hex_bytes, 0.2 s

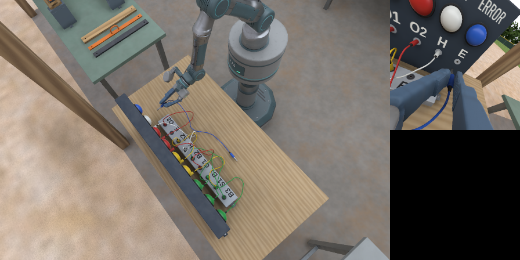R -288 1195 619, -77 40 -49, -60 -21 77, 12. Base. Camera 1382, -9 93 36, 100 9 0

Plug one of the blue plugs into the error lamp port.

78182E8F57DD82B809FFD800800800
